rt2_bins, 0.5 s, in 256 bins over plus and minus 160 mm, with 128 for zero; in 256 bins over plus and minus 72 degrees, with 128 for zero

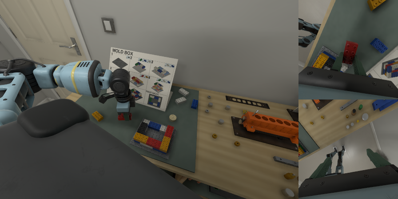R 368 -330 332, 0 0 -100, 0 -100 0, 110. L 370 330 95, 0 1 -100, 82 57 0, 30. Base. Head 33 45. Camera 129 44 564, 59 38 -71, 54 -84 0

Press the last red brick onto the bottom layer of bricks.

0 128 128 128 128 128 128 0 166 54 125 128 128 91 254 128 128 128 128 128
